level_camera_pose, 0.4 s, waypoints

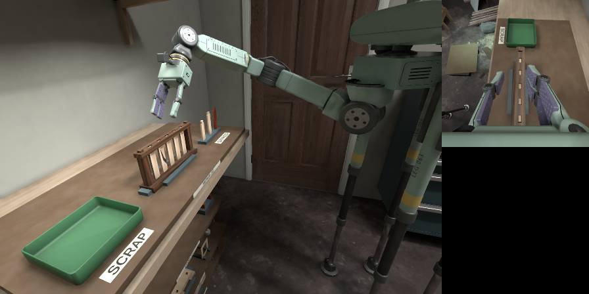R -172 153 594, -24 75 -62, -94 -1 34, 44. Camera 370, -3 43 90, 100 7 0
R457538398476575438406499534044

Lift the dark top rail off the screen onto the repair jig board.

R453539400476574437406500535044
